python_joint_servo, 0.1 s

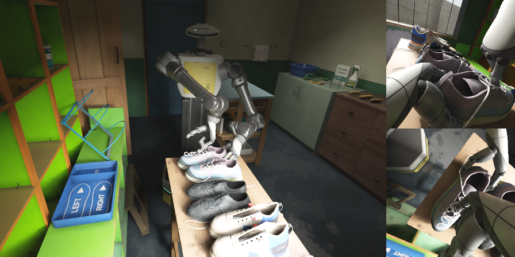R joints 103 19 -114 58 -72 76 138, 654 -55 334, 13 -82 -56, 0 56 -83, 61, tips 10 0 134, 16 106 135, 7 47 80, -11 43 71. L joints 20 28 -30 108 34 -48 64, 647 78 237, 6 -77 -63, -100 -7 -2, 66, tips 12 -7 134, 28 -89 135, 9 -90 135, -10 -93 131. Torso joints 684. Base. Camera 1611 -123 869, -90 6 -43, 4 100 5
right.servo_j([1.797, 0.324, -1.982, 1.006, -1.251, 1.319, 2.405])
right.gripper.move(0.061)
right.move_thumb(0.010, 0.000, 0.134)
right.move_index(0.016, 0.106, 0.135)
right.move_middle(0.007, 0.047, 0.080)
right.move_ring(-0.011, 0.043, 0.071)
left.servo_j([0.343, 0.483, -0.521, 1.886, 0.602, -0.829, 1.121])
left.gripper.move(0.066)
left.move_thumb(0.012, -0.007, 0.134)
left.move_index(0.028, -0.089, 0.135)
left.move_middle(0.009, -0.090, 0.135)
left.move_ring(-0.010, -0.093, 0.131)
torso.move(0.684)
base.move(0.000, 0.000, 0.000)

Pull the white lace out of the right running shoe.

right.servo_j([1.814, 0.228, -2.041, 0.911, -1.272, 1.426, 2.404])
right.gripper.move(0.058)
right.move_index(0.017, 0.100, 0.135)
right.move_middle(0.007, 0.048, 0.080)
left.servo_j([0.333, 0.487, -0.528, 1.857, 0.613, -0.816, 1.101])
left.gripper.move(0.051)
left.move_thumb(0.017, -0.057, 0.122)
left.move_index(0.023, -0.059, 0.129)
left.move_middle(0.006, -0.071, 0.131)
left.move_ring(-0.011, -0.086, 0.131)
torso.move(0.683)
